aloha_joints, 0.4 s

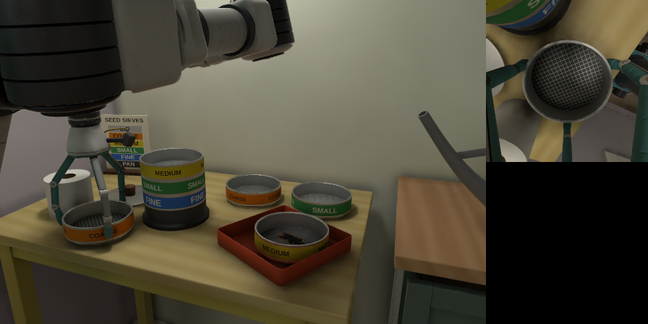R joints 103 19 -105 114 -91 76 103, 373 39 32, 0 0 -100, -99 15 0, 134, tips 0 -73 200, 65 38 200, -62 36 199. Torso joints 255. Base. Camera -246 -472 385, 91 28 -30, 29 -96 -1
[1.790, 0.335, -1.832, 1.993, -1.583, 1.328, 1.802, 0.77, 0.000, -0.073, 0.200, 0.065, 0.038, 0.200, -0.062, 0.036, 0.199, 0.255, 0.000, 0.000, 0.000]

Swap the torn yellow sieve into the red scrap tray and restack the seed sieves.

[1.921, 0.371, -1.725, 2.007, -1.409, 1.421, 1.786, 0.68, 0.000, -0.056, 0.201, 0.040, 0.023, 0.201, -0.037, 0.022, 0.200, 0.254, 0.000, 0.000, 0.000]
